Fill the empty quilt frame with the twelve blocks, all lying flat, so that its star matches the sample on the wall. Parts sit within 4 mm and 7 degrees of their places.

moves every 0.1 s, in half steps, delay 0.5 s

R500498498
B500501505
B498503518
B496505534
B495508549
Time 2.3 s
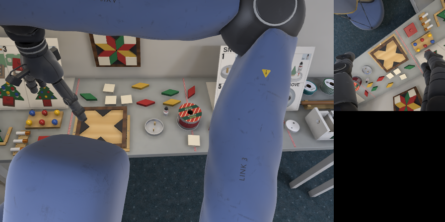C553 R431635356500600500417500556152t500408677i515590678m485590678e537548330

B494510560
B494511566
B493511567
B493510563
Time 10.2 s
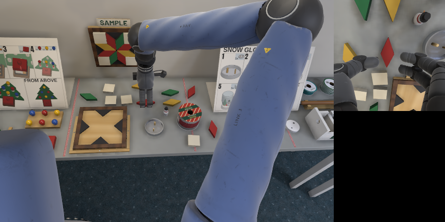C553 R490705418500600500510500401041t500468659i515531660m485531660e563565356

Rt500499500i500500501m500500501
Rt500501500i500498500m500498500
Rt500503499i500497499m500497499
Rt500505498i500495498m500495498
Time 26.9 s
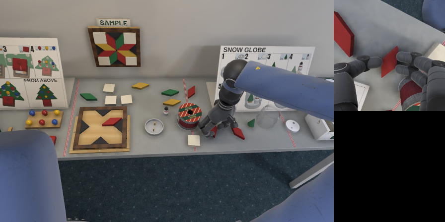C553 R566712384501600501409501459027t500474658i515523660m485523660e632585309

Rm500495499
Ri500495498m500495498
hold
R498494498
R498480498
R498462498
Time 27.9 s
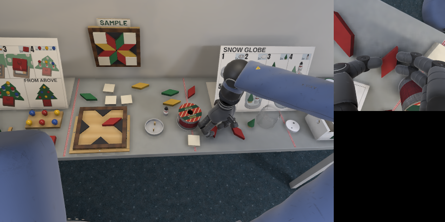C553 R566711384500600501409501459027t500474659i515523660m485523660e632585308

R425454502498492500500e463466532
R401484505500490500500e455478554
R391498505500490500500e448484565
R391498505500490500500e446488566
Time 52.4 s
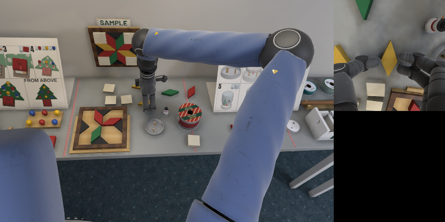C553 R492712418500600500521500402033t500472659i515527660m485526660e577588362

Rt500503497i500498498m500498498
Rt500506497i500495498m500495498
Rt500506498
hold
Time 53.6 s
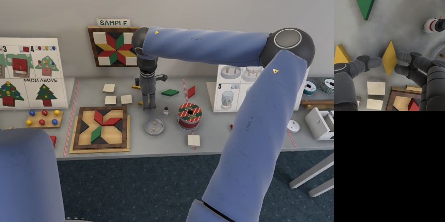C553 R492709418500600500520500402026t500474659i515522660m485522660e577586361

R430482422500528498500e459462500
R427492419500530498500e454468505
R429498418498530500500e460490512
R434506425498528502500e467508517
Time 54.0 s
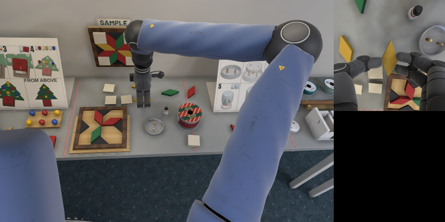C553 R483698407499600500507500400026t500474659i515522660m485522660e575580359

R440512434498524500500
R450518444498518500500
R459522457498514500500
R476524472498510502500
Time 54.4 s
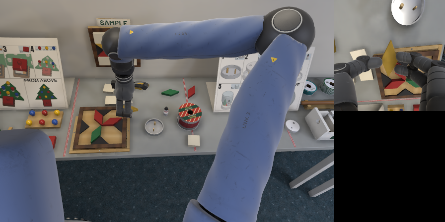C553 R469696392500600501487501401026t500474659i515522660m485522660e566574360

R487522484
R495512495500502500500
hold
R498498498500500500500
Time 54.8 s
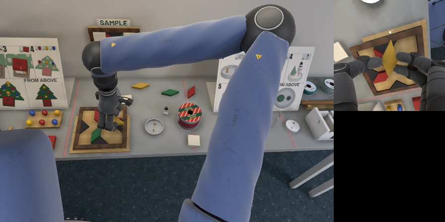C553 R458701380500600500472500404026t500474659i515522660m485522660e558577364

hold
hold
hold
R498500498
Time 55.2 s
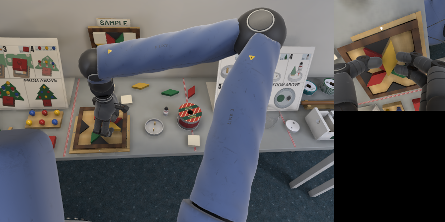C553 R457703379500600500470500405026t500474659i515522660m485522660e557579366

R498504498
R498508498
R498510498
R498510498
R498508500
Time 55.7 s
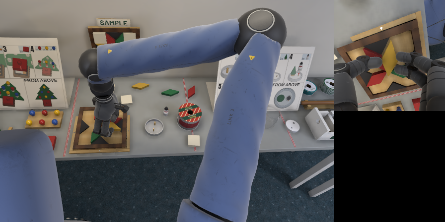C553 R457704379500600500470500405026t500474659i515522660m485522660e557579366

R498506502
hold
R498502500
R498504500
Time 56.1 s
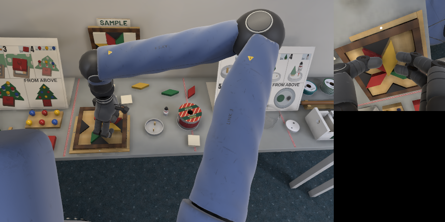C553 R457706379500600500470500405026t500474659i515522660m485522660e557581367

R498504498t500504498i500497499m500497499
Rt500501500i500499500m500499500
Rt500499500i500501500m500501500
Rt500497500i500503500m500503500
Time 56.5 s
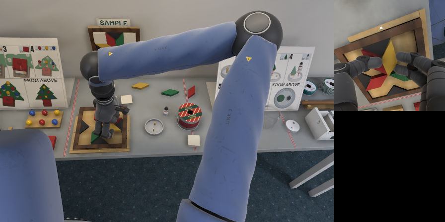C553 R457707379500600500470500405026t500474659i515522660m485522660e557582367

Rt500496500i500504500m500504500
Rt500498500m500504500
hold
Rt500501500
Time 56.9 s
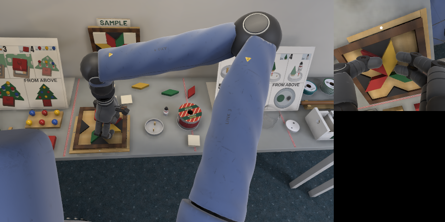C553 R457708379500600500470500405026t500474659i515522660m485522660e557582368

hold
hold
hold
R498482502e503486493
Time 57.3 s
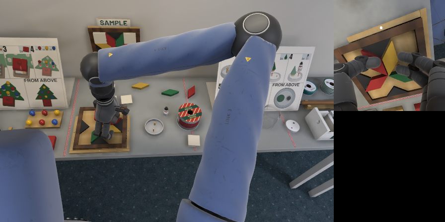C553 R457708379500600500470500405033t500471659i515526660m485527660e557582368

R503466506t500497500i500504500m500504500
R517458515500496500500t500496500i500505500
R534460530500492500500
R552466549500488500500
R564474559500486500500
R572482567500484500500e548490474
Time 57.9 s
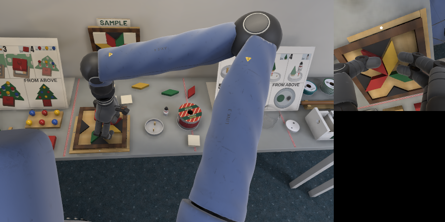C553 R457706380500600500470500405033t500471659i515526660m485527660e557579366

R577488571500484498500
R577492572502482498500
R577496572502482500500
R579498572502484500500e533502483
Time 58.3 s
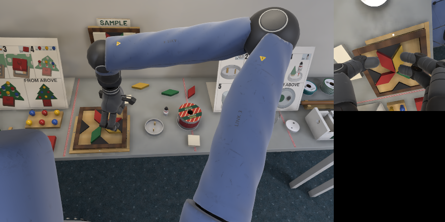C553 R466698388499600500477500403041t500468659i515531661m485531660e567576361

R579498572502484498500
R577496572502482498500
R577498572502484500500
R572502567502484500500
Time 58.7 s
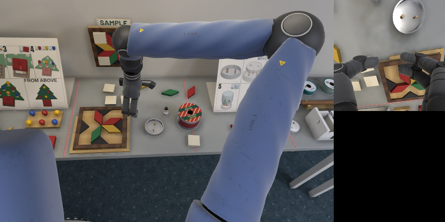C553 R483696403499600500490500401041t500468659i515531661m485531660e576575356

R567504560502486498500e506504499
R555504550502488498500e500502500
R543502541502490500500
R530506527502494500500
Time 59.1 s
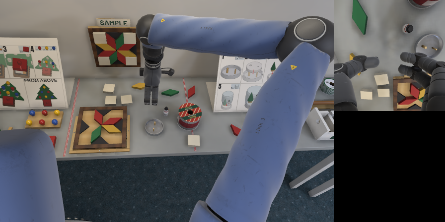C553 R501696419499600499503499400041t500468659i515531661m485531660e582576353

R518508517502496498500
R508506509
hold
R498498498502500500500
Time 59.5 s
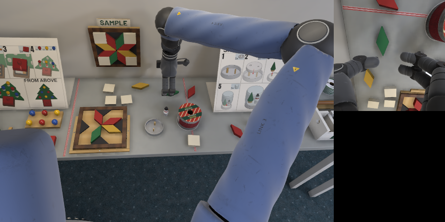C553 R516698433499600499514499401041t500468659i515531661m485531660e583577353

hold
hold
R496510499
R496524499
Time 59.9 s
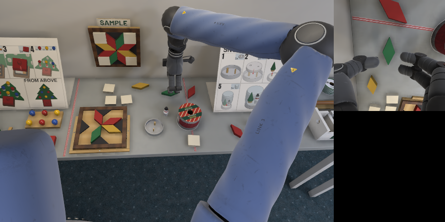C553 R519699435500600499516499401041t500468659i515531661m485531660e583577354

R498536498
R498538498t500503500i500496500m500497500
R498536498t500505499i500498499m500498499
R498530498t500503500i500497500m500497500
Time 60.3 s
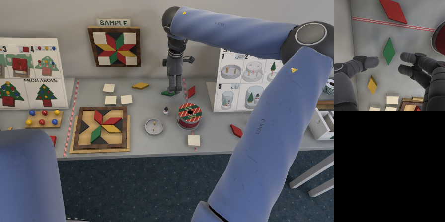C553 R519700435500600500516500401041t500468659i515531661m485531660e583578354

R498520498t500502499i500499499m500499499
R500512498t500503499i500498499m500498499
Rt500498500i500499500m500500501
R498498498t500498501m500500501
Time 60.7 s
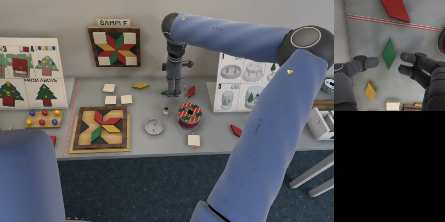C553 R519709436500600500516500401036t500470659i515529660m485529660e583583356

Rt500502501i500497501m500497501
Rt500505500i500495500m500495499
Rt500505500i500495500m500495500
Rt500503500i500495500m500495500
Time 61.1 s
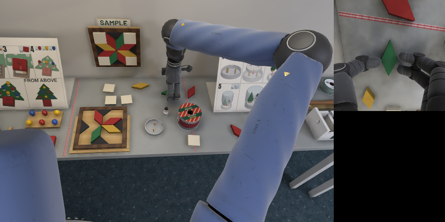C553 R519712435500600500516500401032t500473658i515527659m485527659e584585357

Rt500498500i500499500m500499500
Rt500500499i500498499m500499499
Rt500503498i500497498m500498498
Rt500505498i500496498m500496498
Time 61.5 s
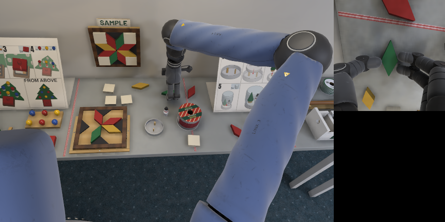C553 R519712435500600500516500401026t500475659i515524660m485524660e584585357

hold
Rt500506497i500495498m500495498
hold
hold
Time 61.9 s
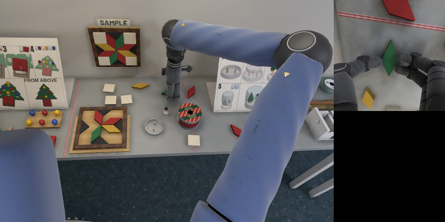C553 R519712436500600500516500401026t500474658i515523660m485523660e584585357

R497482496
R493464495500498500500e495480495
R482450489500492500500e488468492
R468446480500486500500
R447450470500478500500
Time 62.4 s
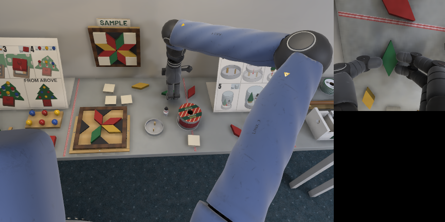C553 R519712435500600500516500401026t500474659i515523660m485522660e584585357

R433458460500470498500
R424470454500464498500
R417482451500462500500
R417488449498464500500
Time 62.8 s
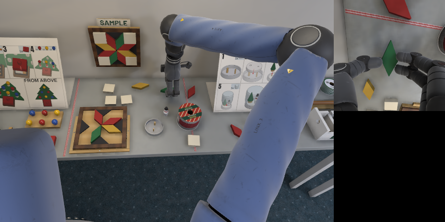C553 R515703433499600500521500402026t500474659i515523660m485522660e582579355

R417494449498464500500e457484510
R417496451498464500500e455484511
R417498451500464500500e456488513
R419498451500464502500e458490512
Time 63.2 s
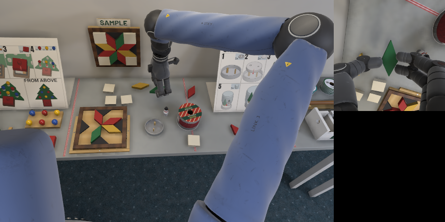C553 R500697424500600501545501411026t500474659i515523660m485522660e575572355

R419500451498462502500
R419500451498462500500
R419504451500464500500
R421508452500466500500
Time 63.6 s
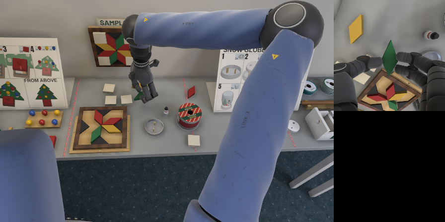C553 R480696413501600501570500428026t500474659i515523660m485522660e565568357

R429510459498470502500
R442516464498474502500
R453520470500480500500
R468522480500486500500
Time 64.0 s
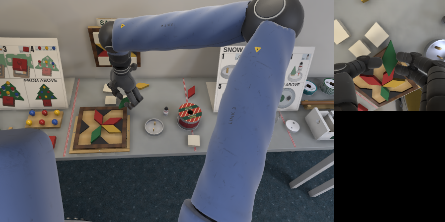C553 R465697403500600500585500448026t500474659i515523660m485522660e554565359

R480520490e483510509
R493512495500498502500
hold
hold
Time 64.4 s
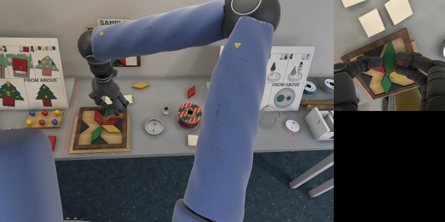C553 R452701396500600500594500466026t500474659i515523660m485522660e544566363

hold
hold
R498502500
R500506500
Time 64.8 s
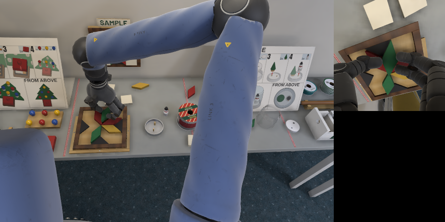C553 R450704395499600500595501469026t500474659i515523660m485522660e542567364

R500508498
R498508498
R497508494
R497506493
R496504491
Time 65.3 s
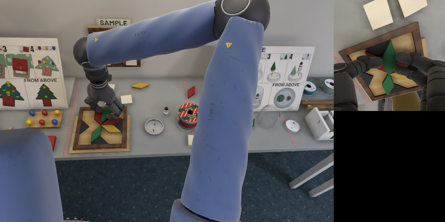C553 R450704395499600500595501469026t500474659i515523660m485522660e542568364

R497502493
R497504494
R497504496t500505498i500496499m500496499
R498502498t500502500i500499500m500499500
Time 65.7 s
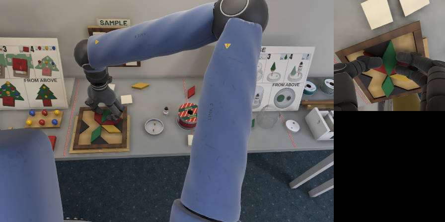C553 R450706394499600500595501469026t500474659i515523660m485522660e542569365

Rt500499500i500501500m500501500
Rt500497500i500502500m500502500
Ri500503500m500503500
Ri500503500m500503500
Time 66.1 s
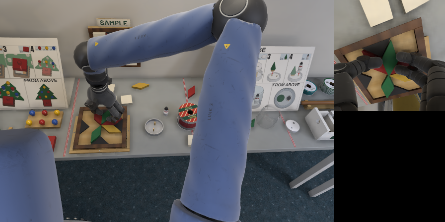C553 R449708393499600500595501469026t500474659i515523660m485522660e542570365

hold
hold
hold
hold
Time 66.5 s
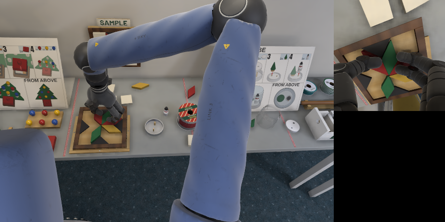C553 R449708393499600500595501469030t500472659i515524660m485524660e542570365

R500484500
R504468501t500497500i500503500m500504500
R520460508500504498500t500496500i500505500m500505500
R540460519500506498500
R561464529500510500500
R576472536500512500500
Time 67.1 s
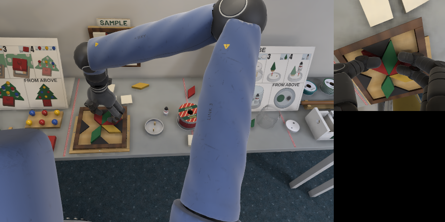C553 R450707393499600500595501469032t500472659i515526660m485526660e542569365

R587482540500514500500e563496478
R592488543500516500500e561500478
R592492545500516498500e561504480
R594496545500514498500e557508481
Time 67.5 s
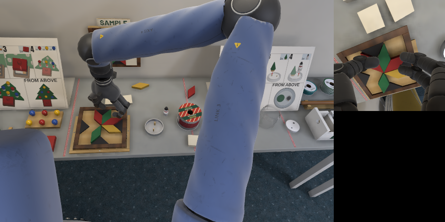C553 R458699397500600500593500464040t500468659i515531661m485531660e550565360

R594498545500514498500e555510481
R594496545502516500500e553510481
R594496543502516498500
R594496543502516498500
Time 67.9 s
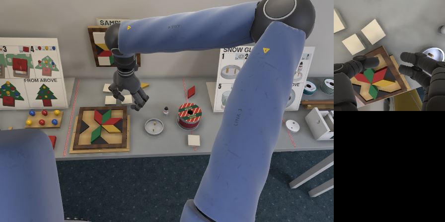C553 R481696408499600500588500453041t500468659i515531661m485531660e564565355

R592498543500516498500
R594498545500516500500
R594498545502514500500
R594498543502514498500e528510488
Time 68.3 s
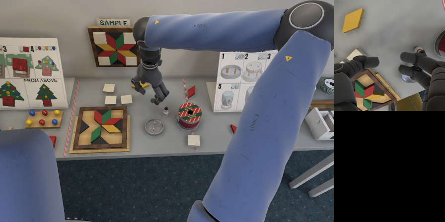C553 R502696417500600500582500443041t500468659i515531661m485531660e576566350

R585500540502514498500e523514493
R574500536502512498500e535540501
R565504530502510498500e533544504
R554508524500510498500
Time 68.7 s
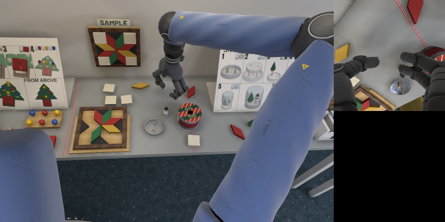C553 R520696426499600500576501435041t500468659i515531661m485531660e586569347

R534506516
R518506509502504498500
R509504504
hold
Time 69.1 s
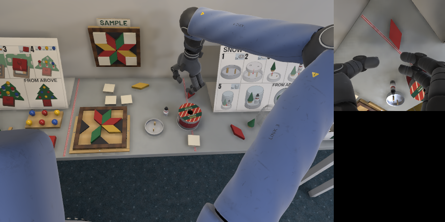C553 R539698435499600500569500428041t500468659i515531661m485531660e593575345

hold
hold
hold
hold
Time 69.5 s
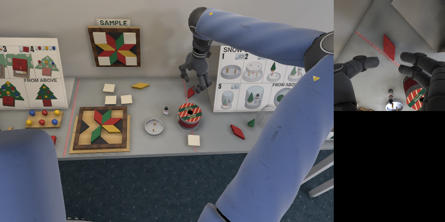C553 R544699437500600500567500426041t500468659i515531661m485531660e594577346

R498496498
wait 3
R498510498
R498524498
R498536500
R498538500t500503500i500496500m500497500
R498538498t500505499i500498499m500498499
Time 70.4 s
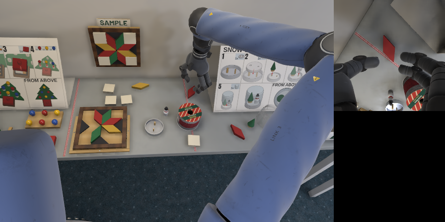C553 R544699437500600500567500426041t500468659i515531661m485531660e594577346

R498530498t500503500i500497500m500497500
R498520498t500502499i500499499m500499499
R498512498t500503499i500498499m500498499
Rt500505498i500496498m500497498
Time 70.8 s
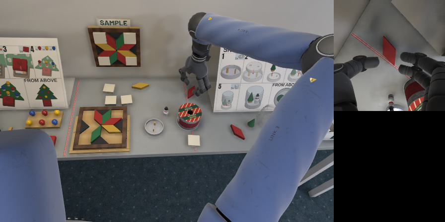C553 R544706437500600500567500426040t500468659i515530661m485531660e594581348

Rt500499500i500499500m500500501
Rt500501501i500497501m500497501
Rt500502501i500497501m500491501
Rt500503501i500496500m500496500
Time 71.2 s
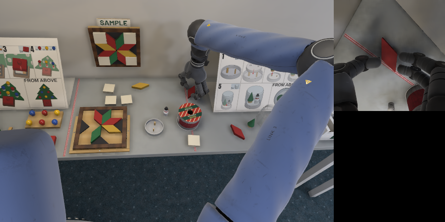C553 R544712437500600500567500426033t500473658i515528660m485528659e595584349

Rt500498501i500499500m500501500
Rt500501499m500499499
Rt500503498i500498499m500497499
Rt500506497i500496498m500495498
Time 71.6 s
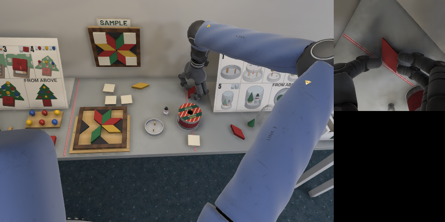C553 R544712437500600500567500426027t500475658i515525660m485524660e595584349

Rt500505498
Ri500495498
hold
hold
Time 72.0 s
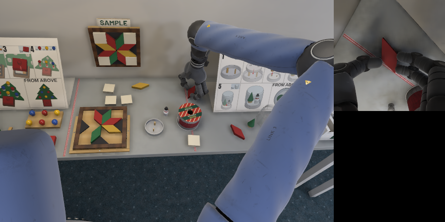C553 R544712437500600500567500426027t500474658i515524660m485524660e595584349

R498482498
R495464497
R482450489500502502500
R466446480500504500500e490472492
